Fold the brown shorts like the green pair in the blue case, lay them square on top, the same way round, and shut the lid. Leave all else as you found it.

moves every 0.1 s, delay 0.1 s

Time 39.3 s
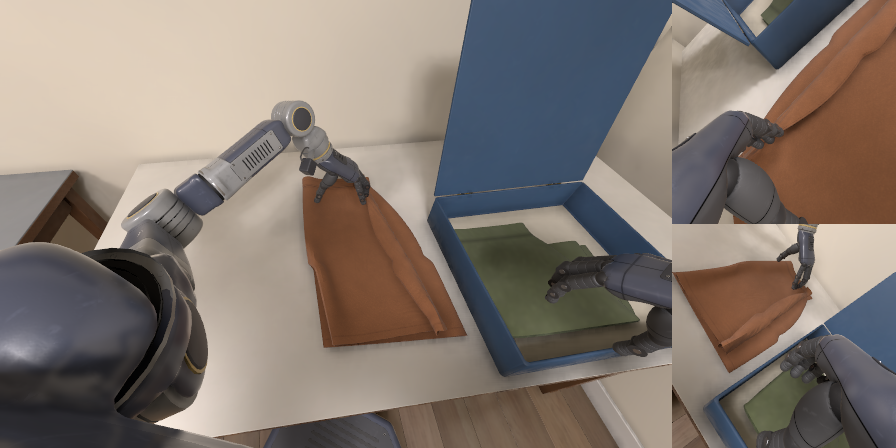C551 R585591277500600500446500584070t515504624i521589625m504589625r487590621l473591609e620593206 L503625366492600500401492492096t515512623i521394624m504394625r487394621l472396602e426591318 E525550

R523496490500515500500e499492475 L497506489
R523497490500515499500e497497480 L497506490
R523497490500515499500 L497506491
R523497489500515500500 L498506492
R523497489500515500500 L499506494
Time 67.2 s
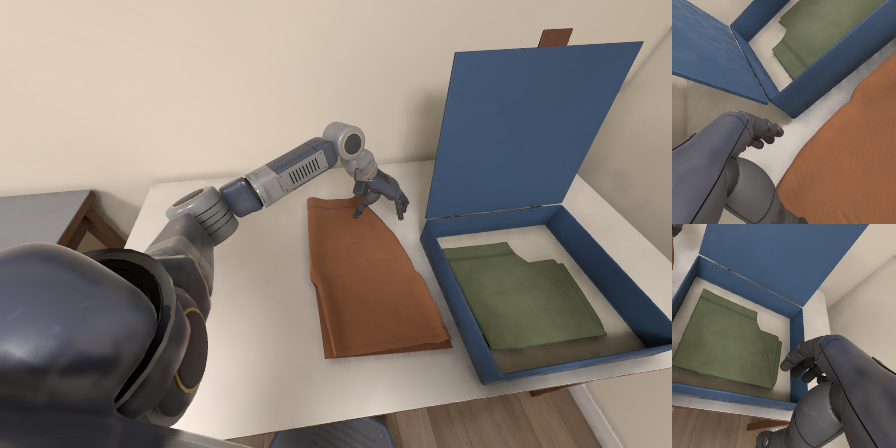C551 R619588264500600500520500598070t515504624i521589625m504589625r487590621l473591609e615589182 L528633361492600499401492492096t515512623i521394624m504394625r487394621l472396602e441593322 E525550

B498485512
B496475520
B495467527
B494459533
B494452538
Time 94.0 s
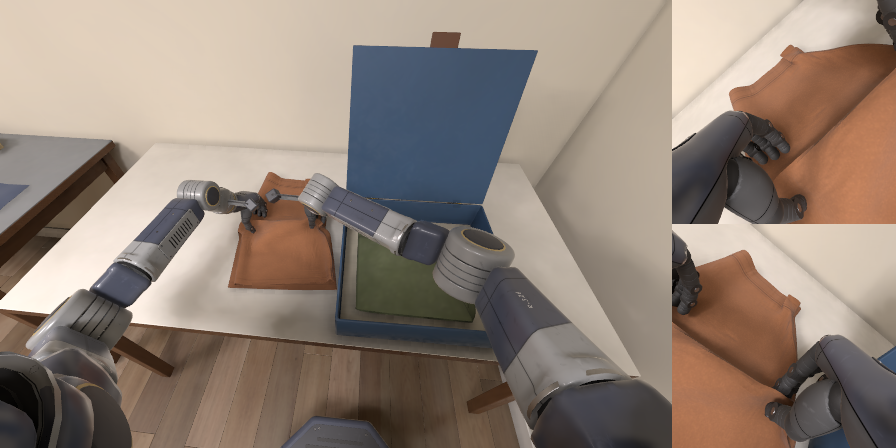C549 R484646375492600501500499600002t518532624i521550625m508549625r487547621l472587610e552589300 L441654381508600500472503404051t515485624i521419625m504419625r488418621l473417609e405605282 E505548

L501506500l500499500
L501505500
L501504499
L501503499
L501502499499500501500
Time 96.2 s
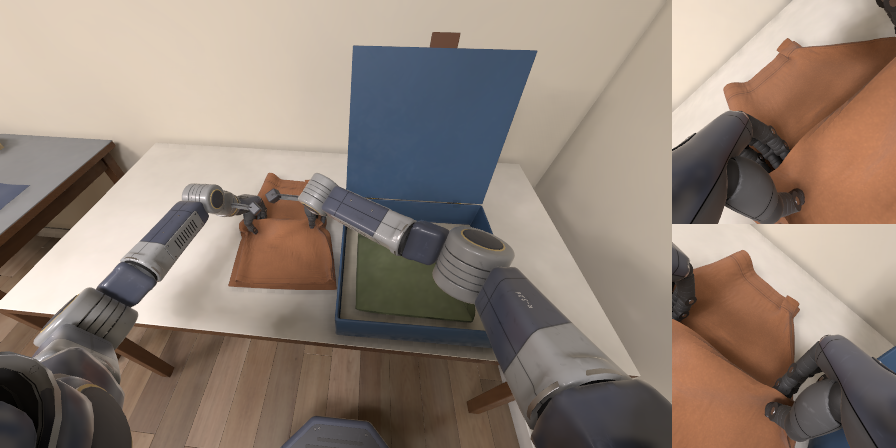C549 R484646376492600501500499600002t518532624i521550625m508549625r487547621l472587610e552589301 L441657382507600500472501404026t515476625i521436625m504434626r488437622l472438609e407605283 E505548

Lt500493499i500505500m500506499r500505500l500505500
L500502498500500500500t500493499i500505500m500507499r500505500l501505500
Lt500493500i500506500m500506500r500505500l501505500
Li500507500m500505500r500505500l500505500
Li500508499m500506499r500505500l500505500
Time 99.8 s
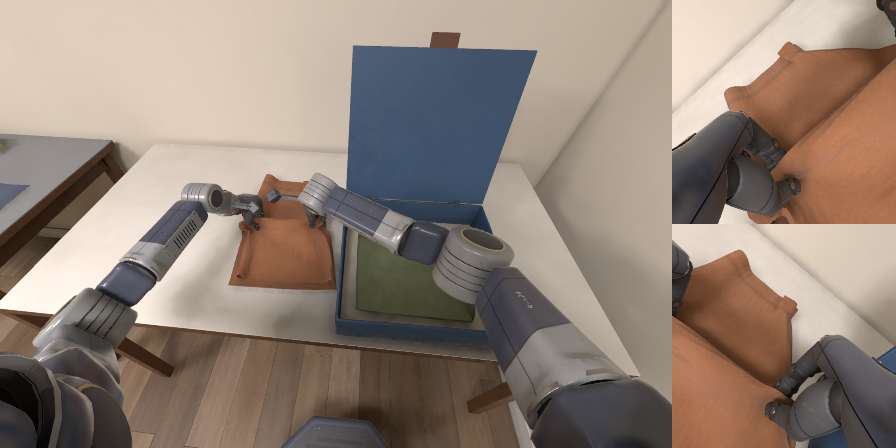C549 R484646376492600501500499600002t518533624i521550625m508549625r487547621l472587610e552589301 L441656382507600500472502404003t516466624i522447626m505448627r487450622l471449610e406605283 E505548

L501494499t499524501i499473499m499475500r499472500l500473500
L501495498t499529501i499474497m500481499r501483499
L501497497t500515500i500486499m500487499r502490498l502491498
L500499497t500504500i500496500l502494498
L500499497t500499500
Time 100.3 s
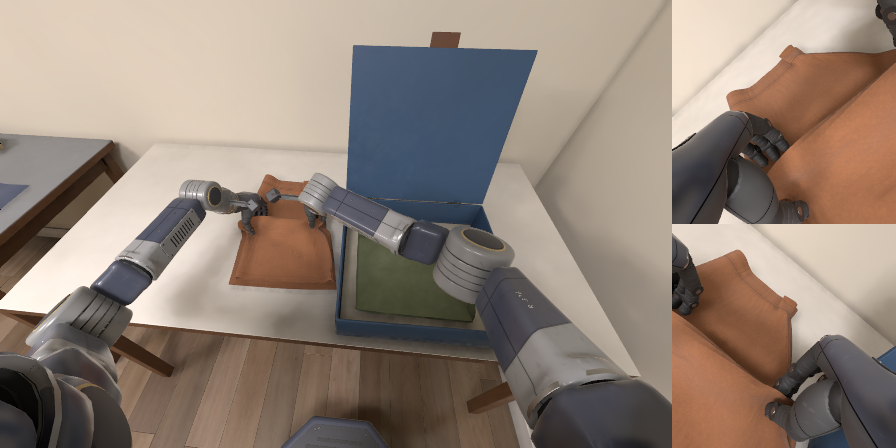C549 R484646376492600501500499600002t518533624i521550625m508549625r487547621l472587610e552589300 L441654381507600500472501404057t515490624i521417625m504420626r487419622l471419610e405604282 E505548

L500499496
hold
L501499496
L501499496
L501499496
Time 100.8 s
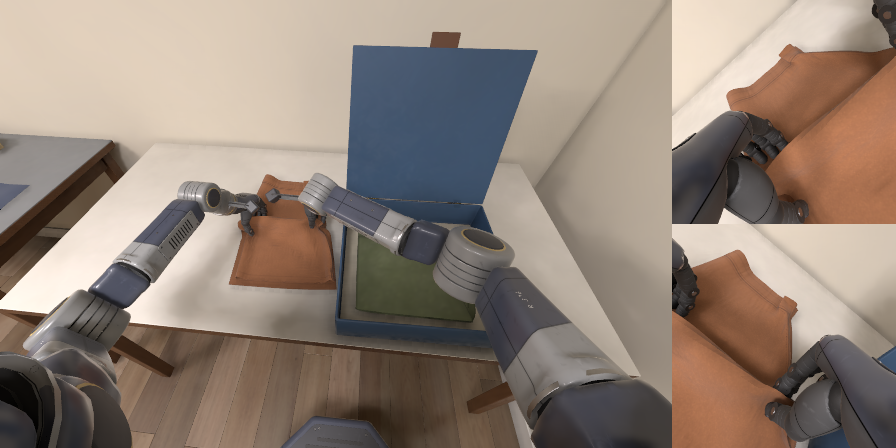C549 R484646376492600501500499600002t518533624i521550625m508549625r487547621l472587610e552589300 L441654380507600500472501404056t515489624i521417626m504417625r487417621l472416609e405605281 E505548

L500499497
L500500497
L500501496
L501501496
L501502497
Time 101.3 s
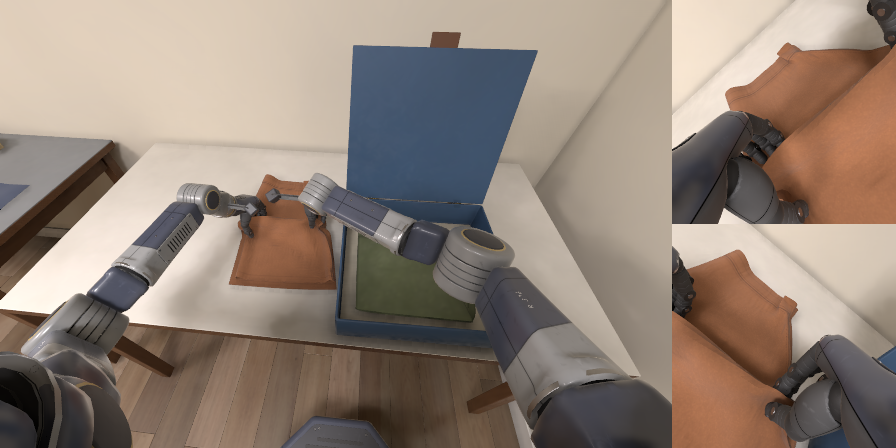C549 R484646376492600501500499600002t518533624i521550626m508549625r487547621l472587610e552589300 L441655379507600499472501404056t515489624i521417626m504417625r487417621l472416609e404605280 E505548

L501503498
L500504498
L501504499
L501504499
hold
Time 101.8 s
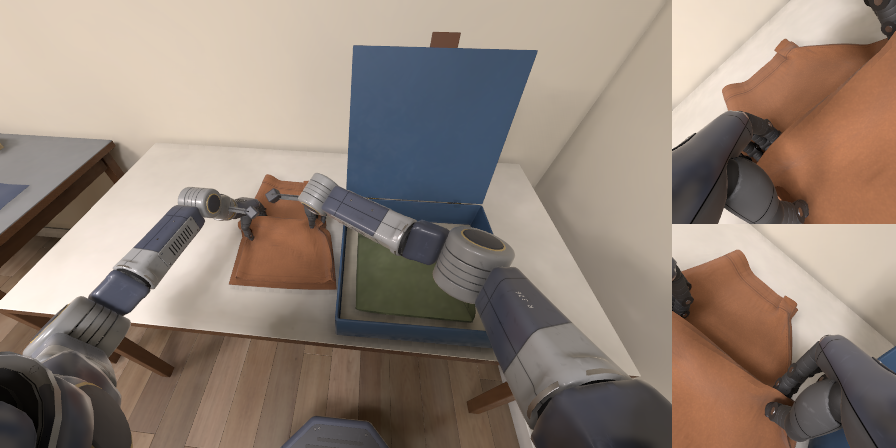C549 R484646376492600501500499600002t518533624i521550626m508549625r487547621l472587610e552589300 L441657379507600500472501404056t515489624i521417626m504418625r487417621l472416609e405607280 E505548

hold
hold
Lt500495500i500504500m500504500r500504500l500506500
Lt500494500m500505500r500505500
Li500505500m500505500r500505500l500506500
Lt500495500i500505500m500505500r500505500l500506500
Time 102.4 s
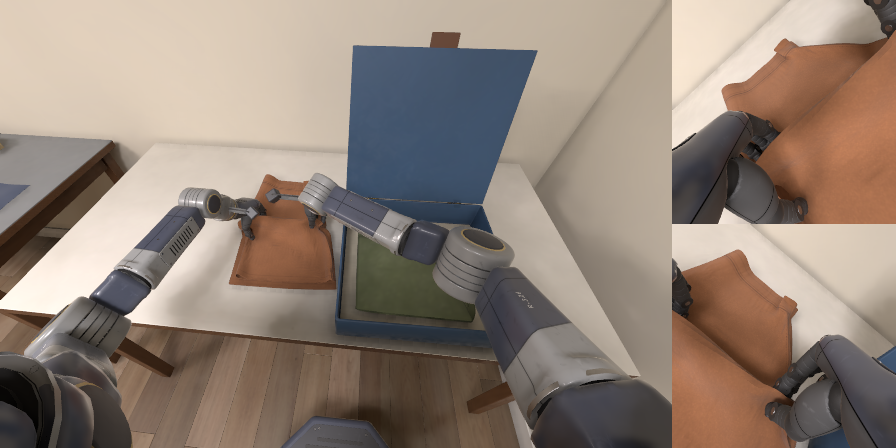C549 R484646376492600501500499600002t518533624i521550626m508549625r487547621l472587610e552589301 L441657379507600500472502404050t515486624i521421626m504421625r487421621l472421609e405607280 E505548

Li500506500m500505500r500505500l500506500
Lt500496500i500506500m500505500r500505500l500506500
Lt500495500i500507500m500505500r500505500l500506500
Lt500495500i500507500m500505500r500504500l500505500
Lt500494500i500507500m500505500r500504500l500505500
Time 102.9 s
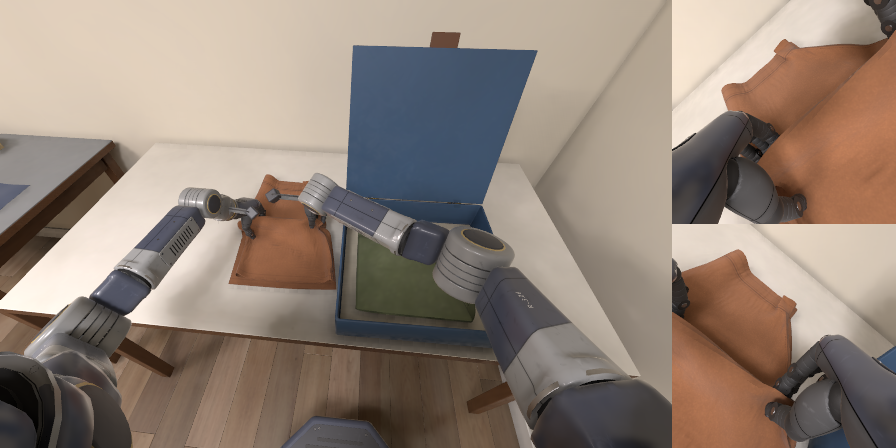C549 R484646376492600501500499600002t518533624i521550626m508549625r487547621l472587610e552589301 L441657379507600500472502404038t515482625i521430626m504428625r488430621l472431609e405607280 E505548

Lt500494500i500508500m500505500r500504500l500505500
Lt500494500i500508500m500505500r500504500l500505500
Lt500493500i500509499m500505500r500504500l500505500
Lt500492500i500510499m500505500r500504500l501505500
Lt500492499i500509499m500505500r500504500l501505500
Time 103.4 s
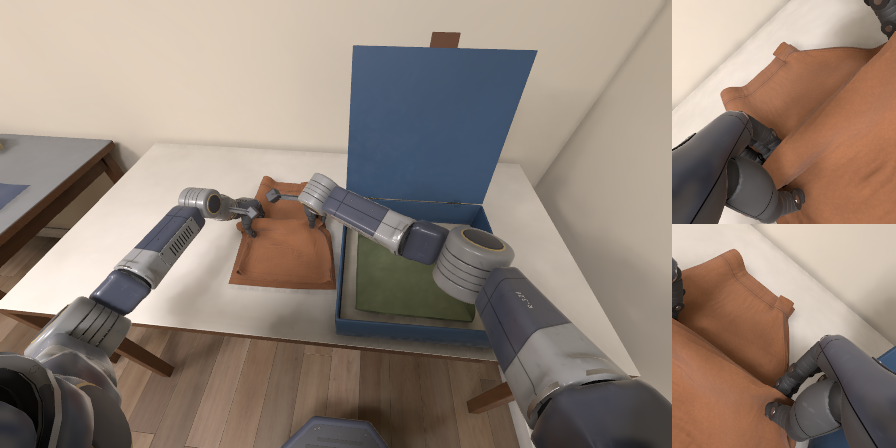C549 R484646376492600501500499600002t518533624i521550626m508549625r487547621l472587610e552589301 L441657379507600500472502404023t515476625i521439626m504435625r488436621l472439609e405607280 E505548

Lt500491499i500509499m500505500r500504500l500505500
Lt499491499i500504499m500505500r500504500l500504500
Lm500505500r500504500l500505500
L500502498t499492500m500506500r500504500l500505500
Lt499492499m500506499r500504500l500505500
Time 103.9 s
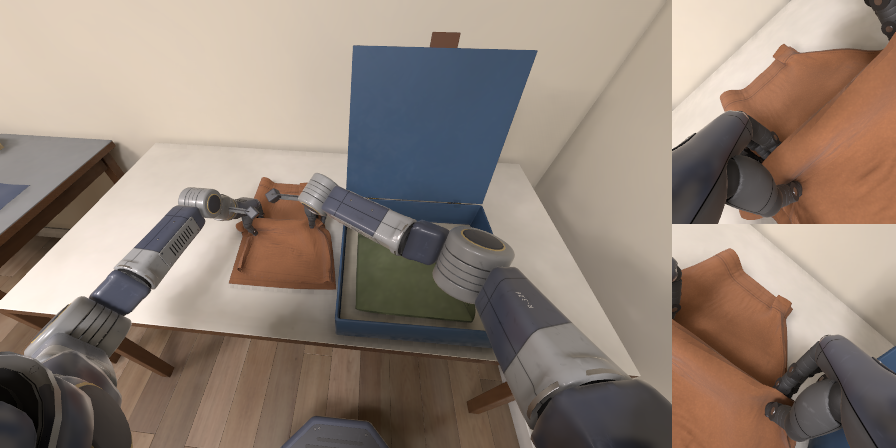C549 R484646376492600501500499600002t518533624i521550626m508549625r487547621l472587610e552589301 L441657379507600500472502404012t516469625i521442626m504442626r488442621l472447609e405607280 E505548

Lt499491499m500507499r500504500l500504500
Lt499494498i500504499m500502499r500506500l500501500
Lt501479493i499512496m500506497r500506500
Lt503465484i498520492m500511495r500505500
Lt505456476i498525488m501513493
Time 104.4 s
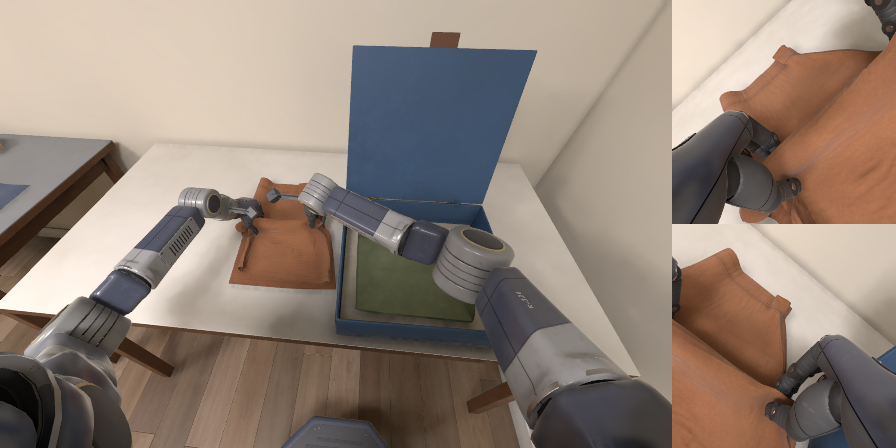C549 R484646376492600501500499600002t518533624i521550626m508549625r487547621l472587610e552589301 L441657379507600500472502404006t516465625i521444626m504444626r487448622l472450609e405607280 E505548

hold
R501499499
Lm500513493
hold
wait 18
R500497499 L501499498
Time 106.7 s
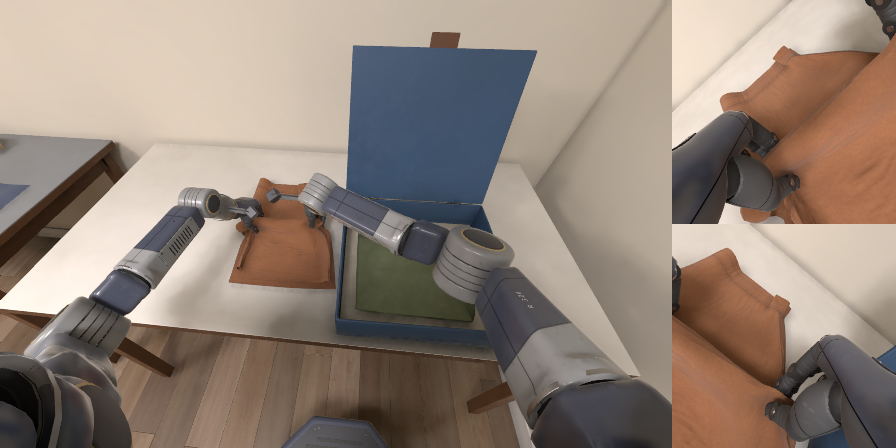C549 R484646376492600501500499600002t518533624i521550626m508549625r487547621l472587610e552589301 L441657379507600500472502404003t516462624i521444626m505444626r487449623l472450609e405607280 E505548

R500493499 L501494498
R500489499 L500488499r501503499
R500487499 L499482500
R499485499 L499478500
R499483498 L499475501r500503499e495488506
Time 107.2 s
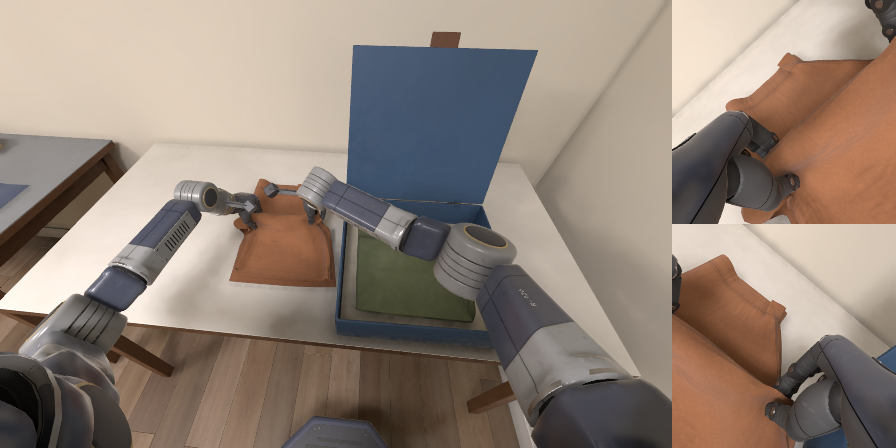C549 R483641376492600501500499600002t518533624i521550626m508549625r487547621l472587610e552587301 L440652379507600500472502404003t516462624i521444626m505444626r487449623l472450609e404605280 E505548

R499481498 L499475501e495487506
R500481499 L500475500e496488506
R500481499 L500475500e496489506
R500481499 L500475500
R500480499 L500475500
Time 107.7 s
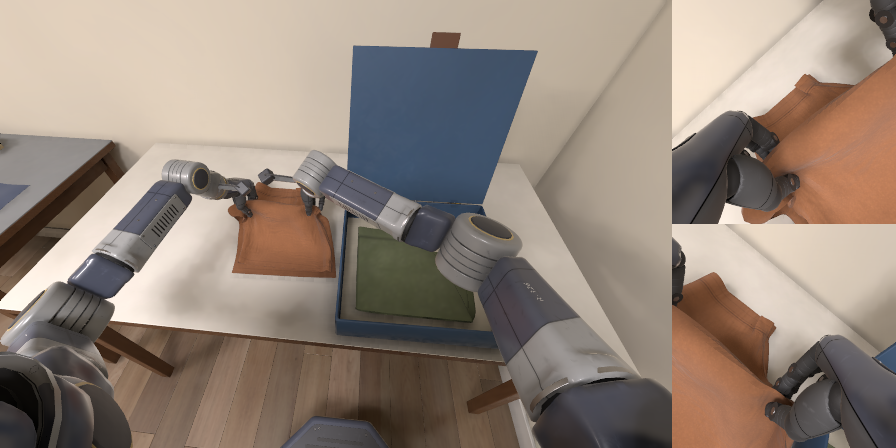C549 R483632376492600501500499600002t518533624i521550626m508549625r487547621l472587610e552583302 L440639380507600500472502404003t516462624i521444626m505444626r487449623l472450609e401599282 E505548

R500479499 L500476499
R500479499 L500475499
R500479499 L500475499
R500479499e498487503 L500475499
R500479499 L500476499
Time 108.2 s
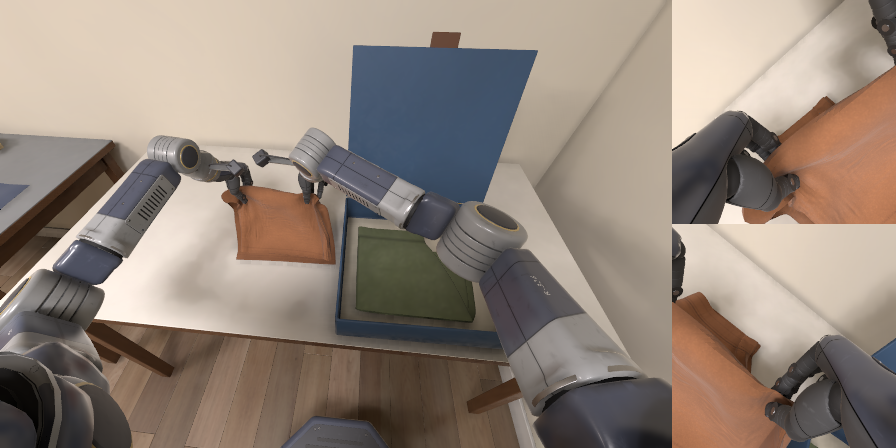C549 R482621376492600501500499600002t518533624i521550626m508549625r487547621l472587610e552579303 L439626380507600500472502404003t516462624i521444626m505445626r487449623l472450609e399594284 E505548

R500478499 L501476499e498486506
R500478498 L501476499500499500500e498486506
R500477498500499500500 L500475499e498486506
R500477499 L500475499
R500476499 L500475499
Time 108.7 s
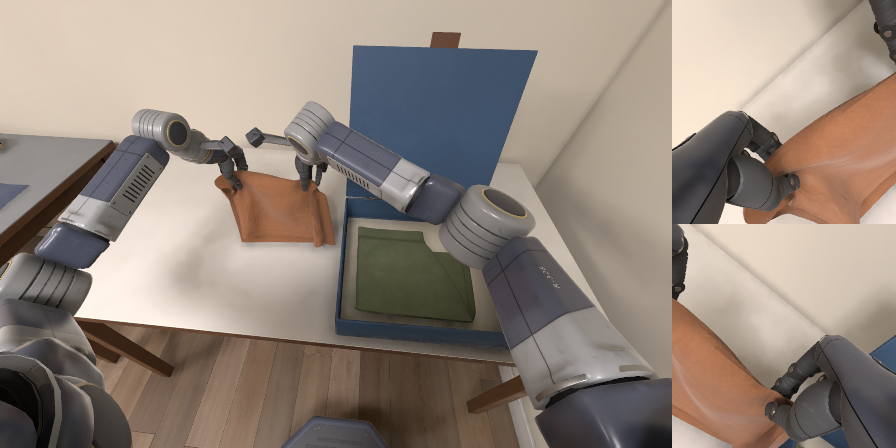C549 R482609376492600501499499600002t518533624i521550626m508549625r487547621l472587610e552572305 L439613380507600500473502404003t516462624i521444626m505445626r487449623l472450609e398588287 E505548

R501477499 L500476499
R501476499 L501475499
R501476499 L501475499
R501476499 L500475499
R501475499 L500475499
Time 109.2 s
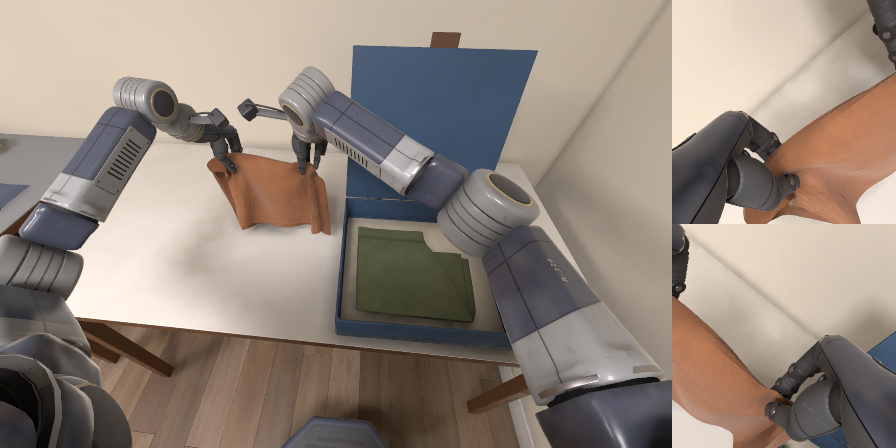C549 R481597376492600501499499600002t518533624i521550626m508549625r487547621l472587610e550566305 L438601380507600500473502404003t516462624i521444626m505445626r487449623l472450609e397581290 E505548

R500474498 L501475499e500483505
R500474498 L501475499500499500500
R501474499500499500500e494483499 L500475498
R502474499e494483499 L501475499
R501473499e492483498 L501475499
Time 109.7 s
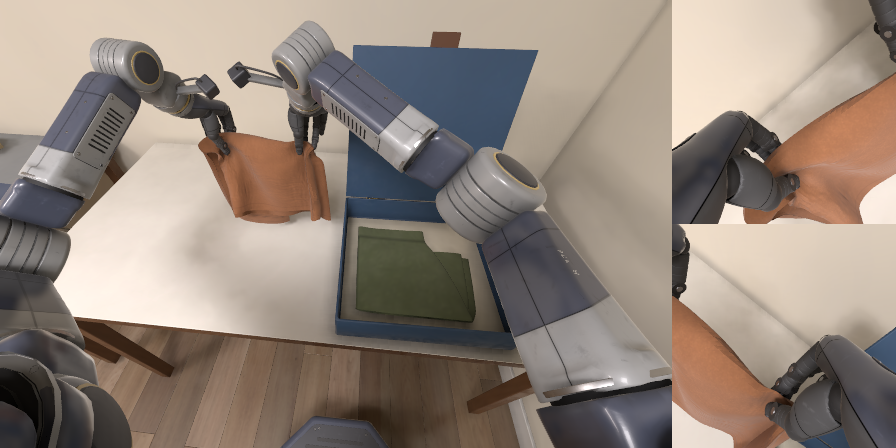C549 R481583376492600501499499600002t518533624i521550626m508549625r487547621l472587610e547559305 L438588380507600500474501403003t516462624i521444626m505445626r487449623l472450609e397573292 E505548

R501473499 L501475499
R501475499 L500477498
R501478498 L501480498
R501482498 L501484498
R502486499 L501488499
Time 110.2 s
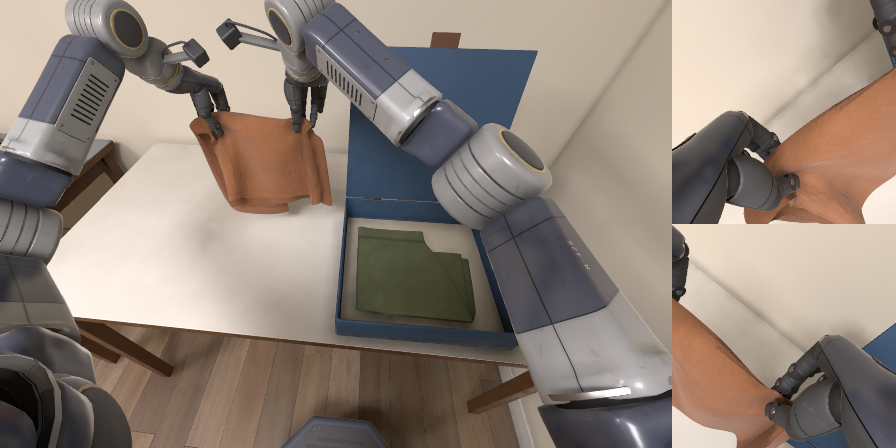C549 R481571377492600500498499600002t518533624i521550626m508549625r487547621l472587610e544551304 L438576381507600500474501403003t516462624i521444626m505444626r487449623l472450609e399565294 E505548

R502492499
hold
L501499498
hold
hold
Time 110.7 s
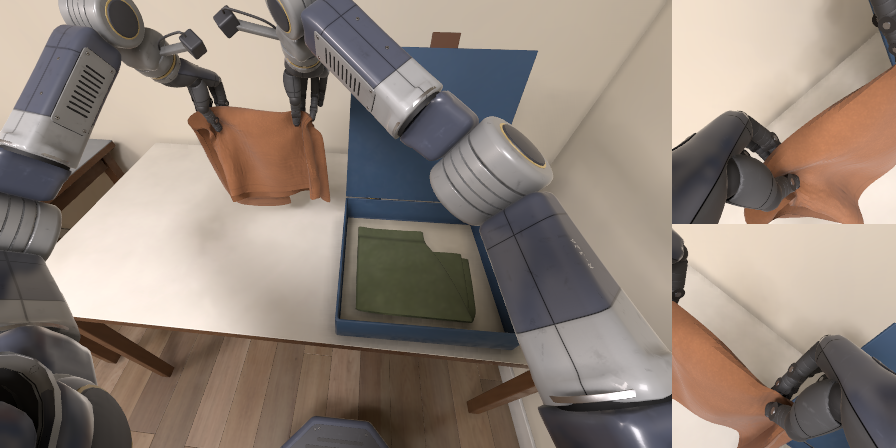C549 R481568377492600501498499600002t518533624i521550626m508549625r487547621l472587610e542548303 L438574381507600500474501403003t516462624i521444626m505444626r487449623l472450609e399564295 E505548

hold
hold
R501500497
hold
R502499498
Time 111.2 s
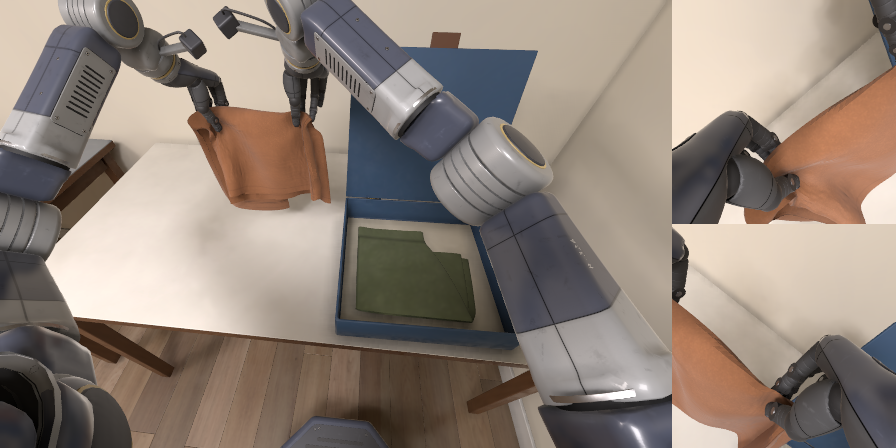C549 R481569376492600501498499600002t518533624i521550626m508549625r487547621l472587610e543549303 L438574381507600500474501403003t516462624i521444626m505444626r487449623l472450609e399564295 E505548

hold
hold
hold
hold
hold
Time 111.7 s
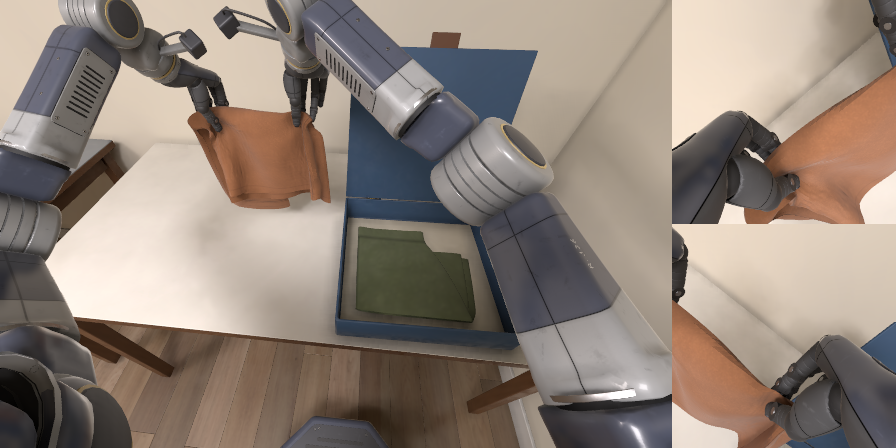C549 R481569377492600501498499600002t518533624i521550626m508549625r487547621l472587610e543549303 L438574381507600500474501403003t516462624i521444626m505444626r487449623l472450609e399564295 E505548

hold
hold
hold
hold
hold
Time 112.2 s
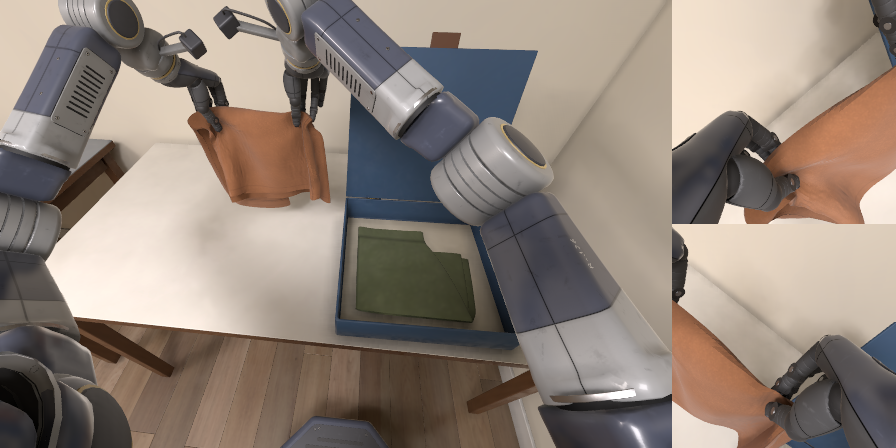C549 R481569377492600501498499600002t518533624i521550626m508549625r487547621l472587610e543549303 L438574381507600500474501403003t516462624i521444626m505444626r487449623l472450609e399564295 E505548

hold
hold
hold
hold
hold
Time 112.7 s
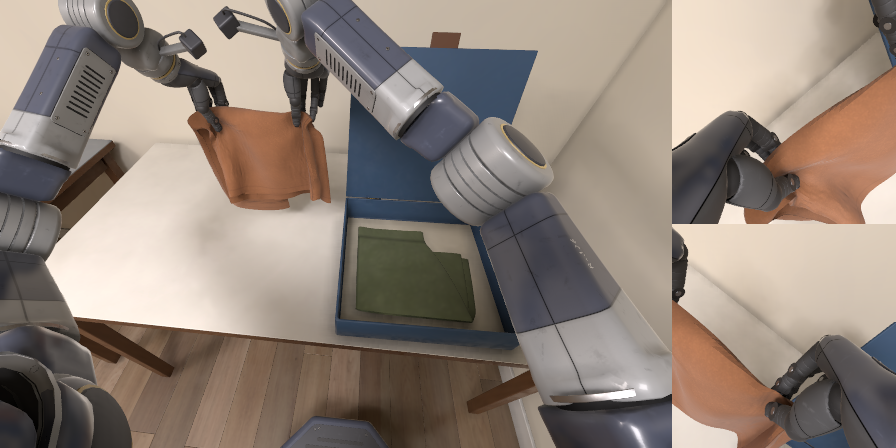C549 R481569377492600501498499600002t518533624i521550626m508549625r487547621l472587610e543549303 L438574381507600500474501403003t516462624i521444626m505444626r487449623l472450609e399564295 E505548

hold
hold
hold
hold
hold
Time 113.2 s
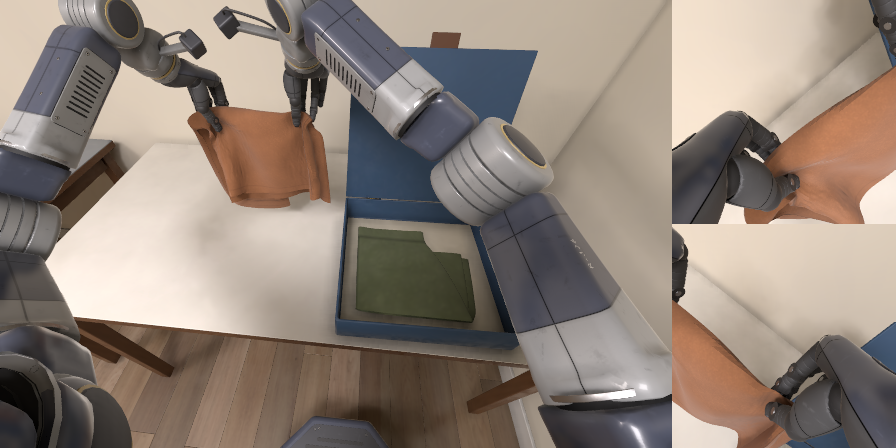C549 R481569377492600501498499600002t518533624i521550626m508549625r487547621l472587610e543549303 L438574381507600500474501403003t516462624i521444626m505444626r487449623l472450609e399564295 E505548

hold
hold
R505497498 L505497498
R510495497 L510495498
R516493497 L515492497
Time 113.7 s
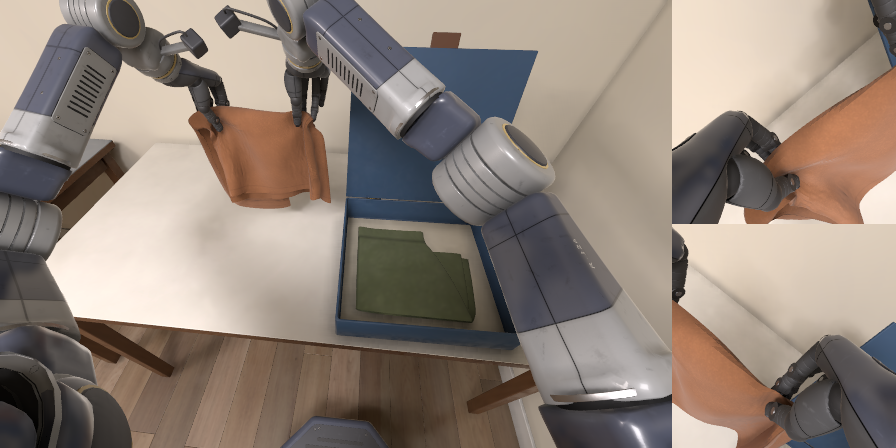C549 R482568376492600501498499600002t518533624i521550626m508549625r487547621l472587610e543549303 L439574380507600499474501403003t516462624i521444626m505444626r487449623l472450609e399564295 E505548

R520492497 L519491497
R523490497 L522490497
R524490497 L524489497e509490507
R525491497 L525491497
R525493497e520499499 L525493496
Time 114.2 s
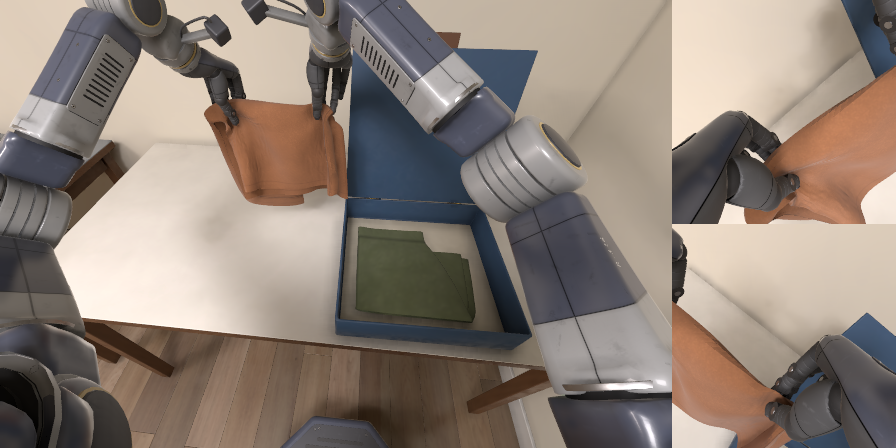C549 R493564376492600501498499600002t518533624i521550626m508549625r487547621l472587610e552549304 L450570380507600499474501403003t516462624i521444626m505444626r487449623l472450609e403560298 E505548

R525496497500499500500e521499499 L525495496
R526497497500498500500 L525497497
R526499497499498500500 L526498497500501500500
R526499497499497499500 L526498497501502500500
R525499496500497499500 L525499497
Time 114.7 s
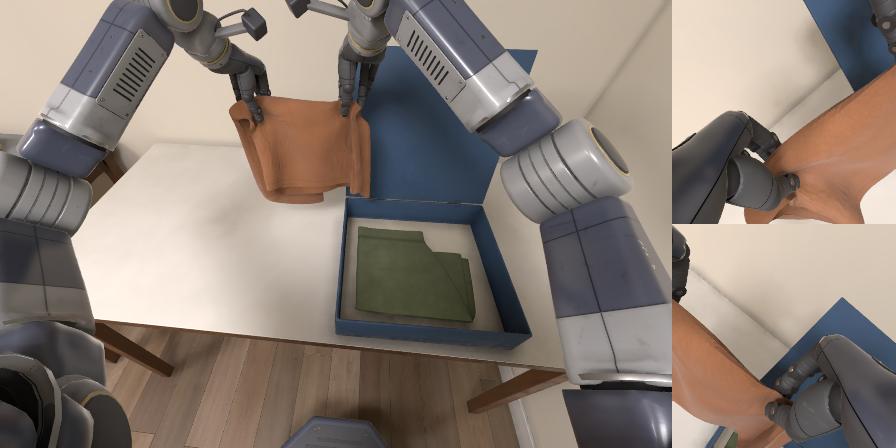C549 R506562375492600500496500600002t518533624i521550626m508549625r487547621l472587610e563549304 L463568379507600499473501404003t516462624i521444626m505444626r487449623l472450609e408558302 E505548

R525499496500497500500 L525499496500502500500
R526499497500497500500 L526498496e513494507
R526499497500497499500 L526498497500501501500
R526499496500497499500 L526499497500502501500
R526499496500497499500 L526499497
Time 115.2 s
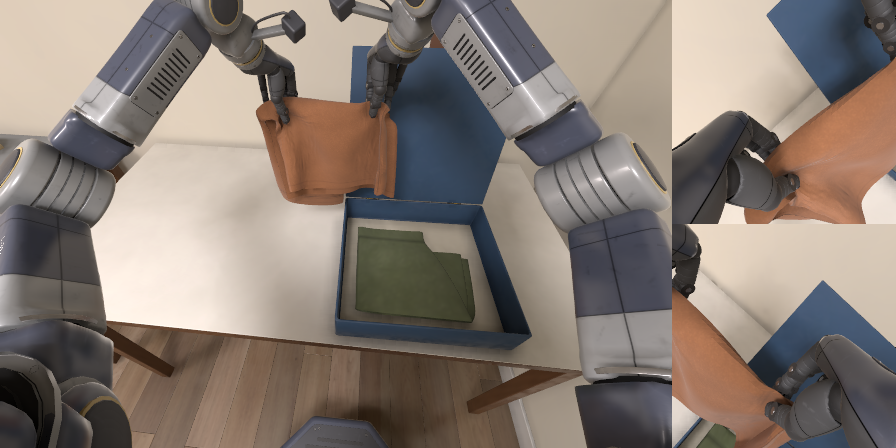C549 R520563374493600500490499599002t518533624i521550626m508549625r487547621l472587610e574552302 L476569378506600499470501405003t516462624i521444626m505444626r487449623l472450609e414556306 E505548

R526499497500497499500 L526499497501501500500
R526499497500497499500e519502492 L526499497501502500500
R525499497500497500500 L525499497
R525499497500497500500 L525498497500501500500
R525499497500497499500 L525498497500502500500
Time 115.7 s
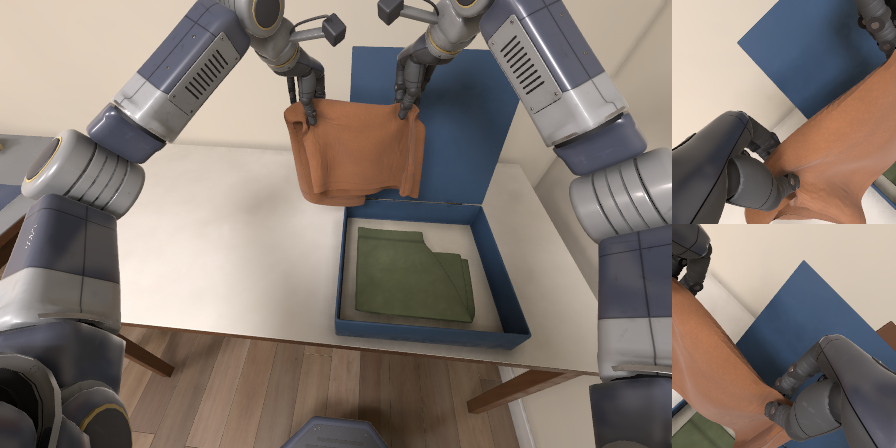C549 R533563373494600500484499599002t519533624i521550626m508549625r487547621l472587610e584554299 L490569377506600500467502405003t516462624i521444626m505445626r487449623l472450609e423556309 E505548

R525499497500497499500 L525499497
R525499497500497499500 L525499497500501500500e518494504
R525499497500497499500 L525499497500502500500
R525499497501497499500 L525498497
R525499497501497499500 L525498497501501500500
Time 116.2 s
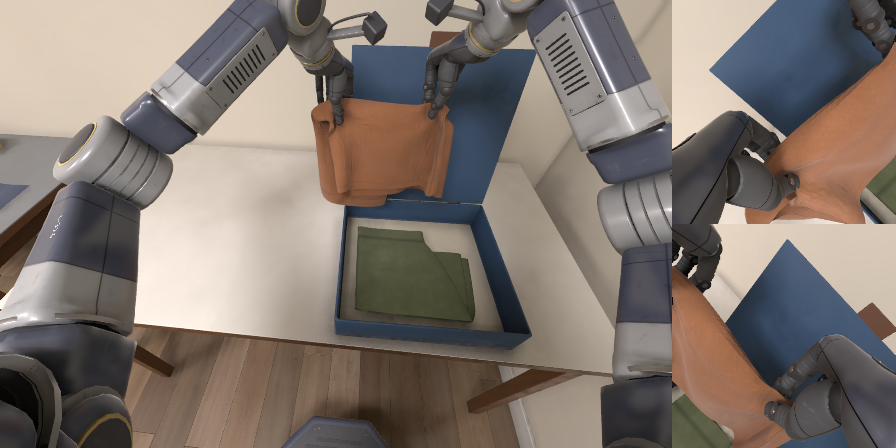C549 R547562373496600500479499598002t519533624i521550626m508549625r487547621l472587610e591556295 L504568376506600499464501407003t517462624i521444626m505445626r487449623l472450609e432553312 E505548

R525499497e512500492 L525499497501501500500
R526500497500499500500 L525500498
R528501497500499500500 L526501498
R529503497 L528503497
R529505497 L529505497
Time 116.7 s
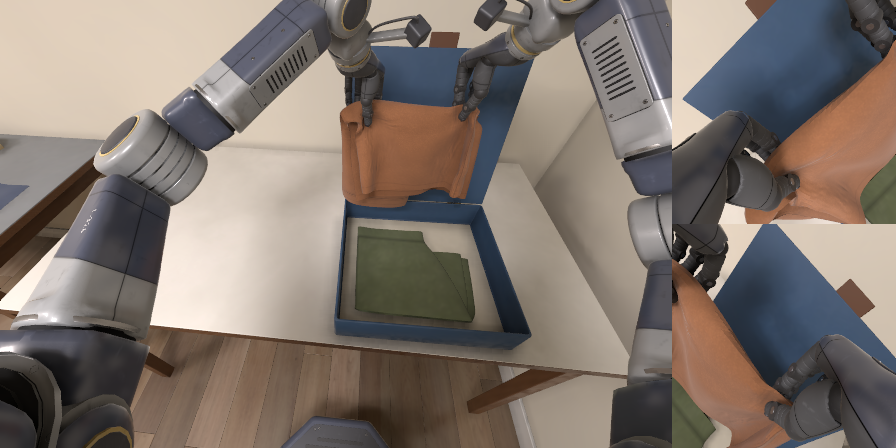C549 R562563372497600501476499597002t519533624i521550626m508549625r487547621l472587610e598558291 L519569376505600500463502407003t517462624i521444626m505445626r487449623l472450609e444552314 E505548

R528506498 L527506497e524498500
R522507498 L522507498e519499499
R516508499 L515508499
R508510500 L507511500
R502513501 L502513501
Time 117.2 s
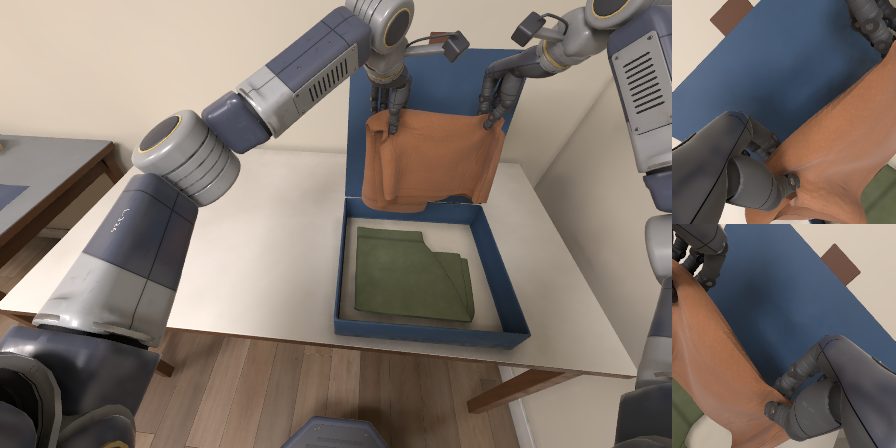C549 R574568372496600500476499597002t519533624i521550626m508549625r487547621l472587610e603561287 L531574376505600500463502407003t517462624i521444626m505445626r487449623l472450609e454552314 E505548

R499518501 L499518501
R499521500 L499522500
R499523500e503512496 L499523499
R499523499e503512496 L499522499
R499518499 L499518499
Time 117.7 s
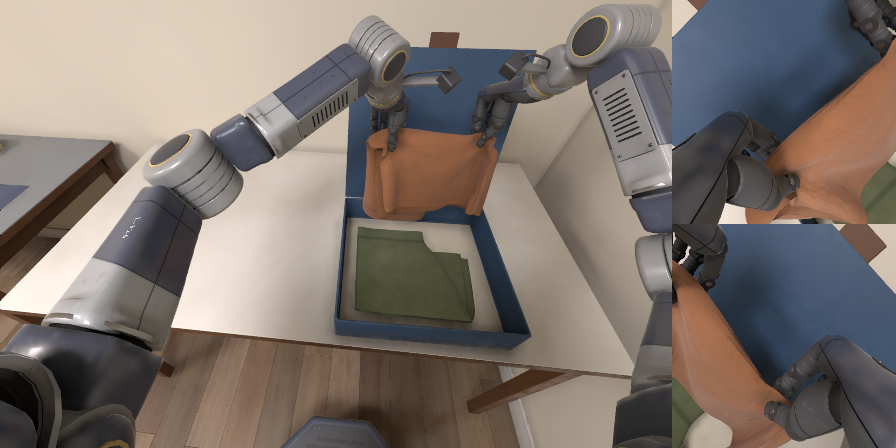C549 R575579373497600500476499597002t519533624i521550626m508549625r487547621l472587610e604568285 L532585376505600500463502407003t517462624i521444626m505445626r487449623l472450609e454558314 E505548

R499513498 L498513499
R498506499 L498506499
hold
hold
R499498498 L499498498500501500500
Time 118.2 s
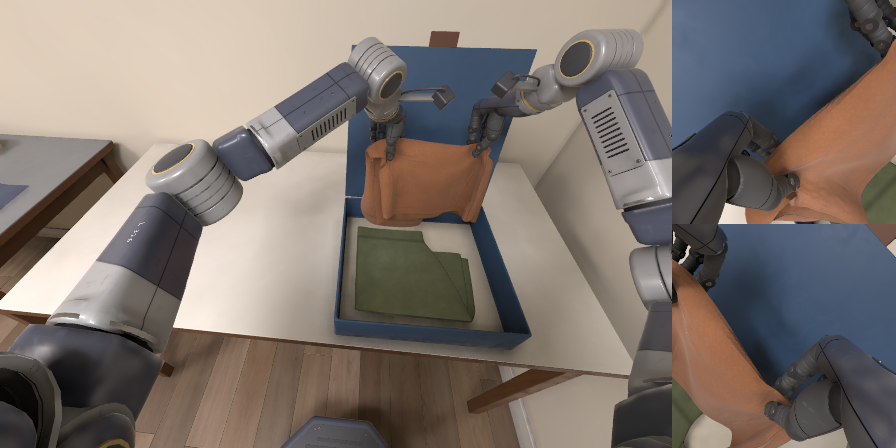C549 R575584373497600501476499597002t519533624i521550626m508549625r487547621l472587610e605572284 L532590377505600500463502407003t517462624i521444626m505445626r487449623l472450609e453561314 E505548

hold
hold
hold
L498499499
R498498499 L497499499
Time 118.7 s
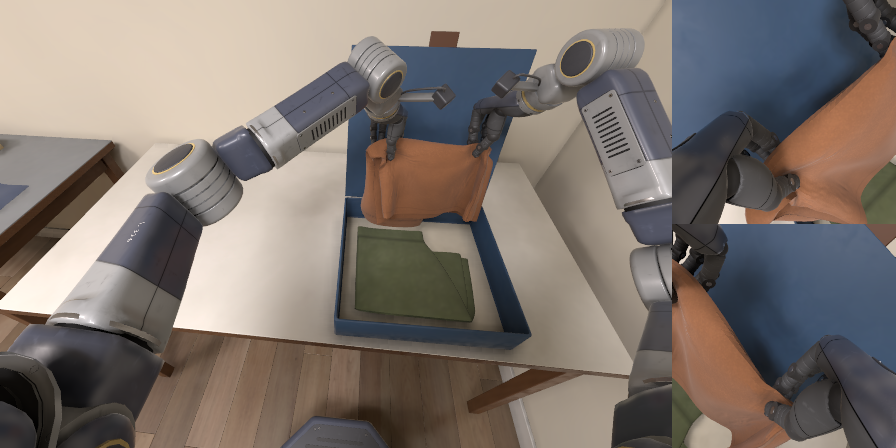C549 R575584373497600501476499597002t519533624i521550626m508549625r487547621l472587610e605572284 L532590377505600500462502407003t517462624i521444626m505445626r487449623l472450609e453561314 E505548

R496498499 L496499499
L496499499
Le500498501
hold
hold
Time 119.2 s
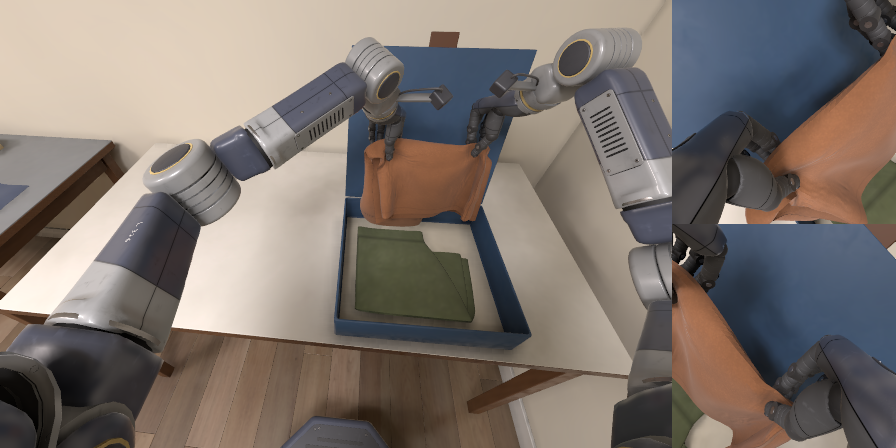C549 R574584373497600500476499597002t519533624i521550626m508549625r487547621l472587610e605572284 L531590377505600500462502407003t517462624i521444626m505445626r487449623l472450609e452562314 E505548

hold
hold
hold
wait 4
R499499502 L499499501
R500499506 L500499505
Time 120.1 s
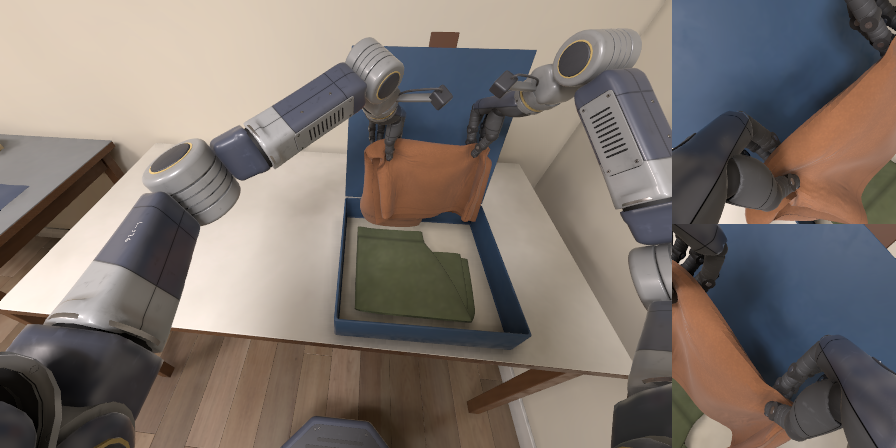C549 R574584373497600500476499597002t519533624i521550626m508549625r487547621l472587610e605572284 L531590377505600500463502407003t517462624i521444626m505445626r487449623l472450609e452561314 E505548

R501500509 L501500509
R501501511 L501501512
R501503512 L501503512
R501504511 L501504511
R501505509 L500506509
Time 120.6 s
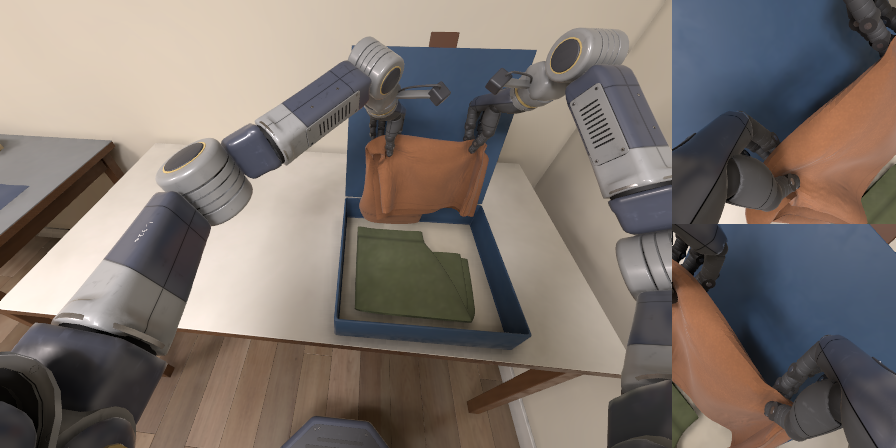C549 R576586380496600500476499597002t519533624i521550626m508549625r487547621l472587610e601570287 L532592384505600499462501407003t517462624i521444626m505445626r487449623l472450609e457561314 E505548

R500507507 L500507506
R500509504 L499509504
R500510502 L499510503
R500509501 L499509501
R499507500 L499507500
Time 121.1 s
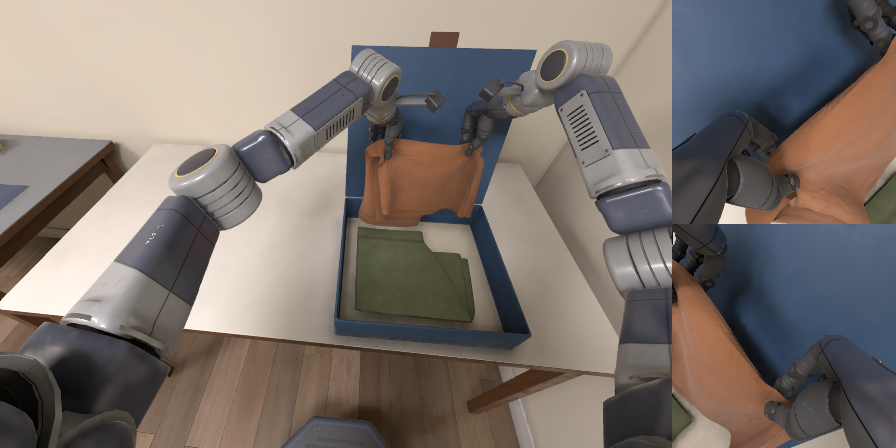C549 R576591383496600500476499597002t519533624i521550626m508549625r487547621l472587610e600573288 L533597387505600499462501407003t517462624i521444626m505445626r487449623l472450609e459563314 E505548

R499503499
L498500498
hold
hold
hold
hold
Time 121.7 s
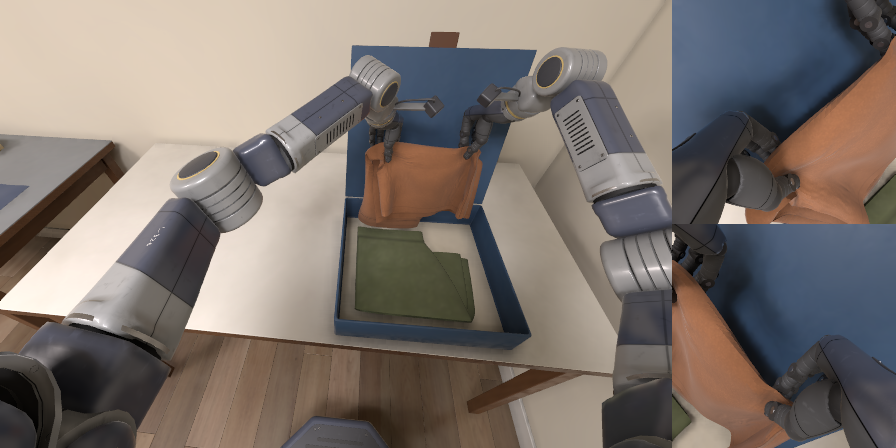C549 R576592383497600500476499597002t519533624i521550626m508549625r487547621l472587610e600573288 L533598387505600500463502407003t517462624i521444626m505445626r487449623l472450609e459564314 E505548

L499498498
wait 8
R498500496 L498500496
R497501493 L498501492
R497503490 L497503489
R497504487 L497504488e491502501
R498506486 L497506487
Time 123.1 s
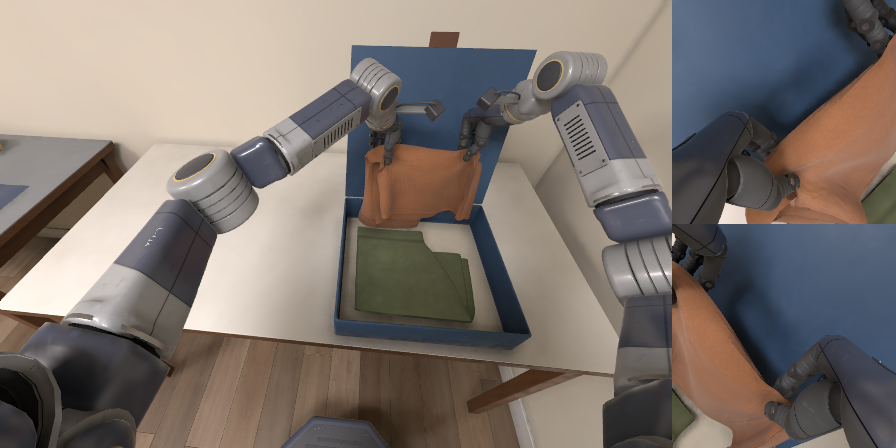C549 R576593381497600501476499597002t519533624i521550626m508549625r487547621l472587610e601575287 L533599384505600500463502407003t517462624i521444626m505445626r487449623l472450609e457565314 E505548

R498508487 L497507486
R498509488e506507492 L497510487
R497511488 L498511488
R498511488 L498512489
R498512489 L498512489
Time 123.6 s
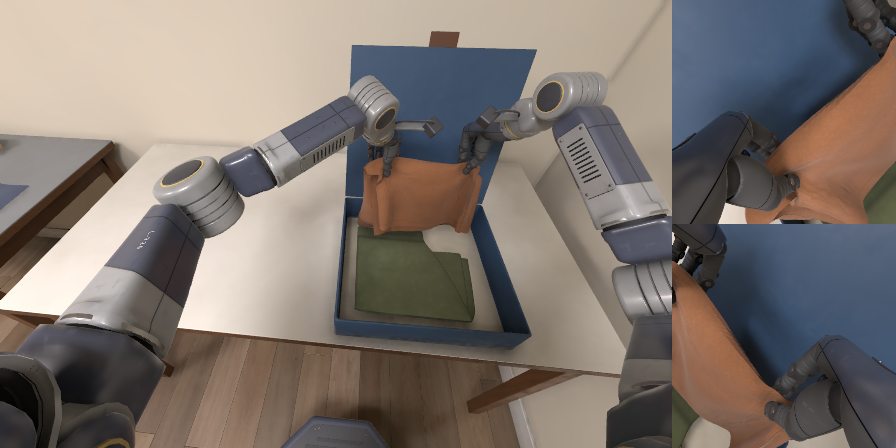C549 R575598375497600501476498597002t519533624i521550626m508549625r487547621l472587610e605580282 L532604378505600500463502407003t517462624i521444626m505445626r487449623l472450609e452568314 E505548

R498512489 L498512489
R498512488 L498512488
R498511488 L498512488
R498511489 L497512488
R498511489 L497511488
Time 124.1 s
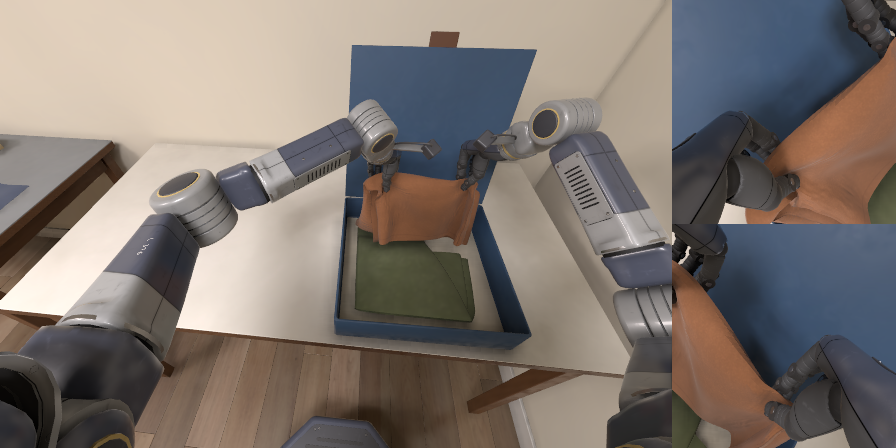C549 R575605369497600501476499597002t519533624i521550626m508549625r487547621l472587610e607587277 L532611373505600500463502407003t517462624i521444626m505445626r487449623l472450609e448573314 E505548

R498512488 L498511488
R498511488 L498512489e496505499
R498511488 L498511489
R498511488 L498511488
R498510488 L498511487
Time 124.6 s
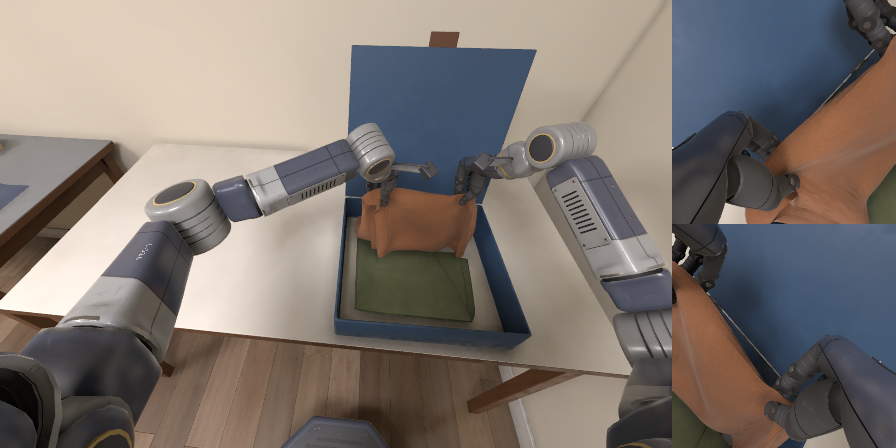C549 R574612363497600501476499597002t519533624i521550626m508549625r487547621l472587610e608593271 L531618367505600500463502407003t517462624i521444626m505445626r487449623l472450609e445577313 E505548

R498510488 L497510487
R498510487e502507490 L497510487
R497508487 L498508488
R498507488 L498507489
R498506491 L498506491
